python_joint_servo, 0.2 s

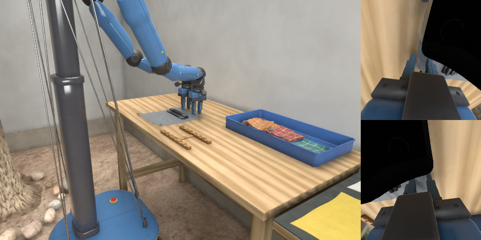R joints -19 26 56 0 -84 -67, 550 -53 23, -3 0 -100, 100 -6 -3, 29. L joints -17 27 55 0 -83 -74, 556 69 22, -3 0 -100, -100 1 3, 29. Torso joints 770. Base. Camera -331 -1233 478, 52 79 -32, 84 -54 1
right.servo_j([-0.331, 0.456, 0.983, 0.008, -1.464, -1.178])
right.gripper.move(0.029)
left.servo_j([-0.298, 0.463, 0.967, 0.003, -1.455, -1.284])
left.gripper.move(0.029)
torso.move(0.770)
base.move(0.000, 0.000, 0.000)

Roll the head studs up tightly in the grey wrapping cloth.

right.servo_j([-0.331, 0.463, 0.951, 0.008, -1.437, -1.178])
left.servo_j([-0.297, 0.469, 0.938, 0.003, -1.430, -1.285])
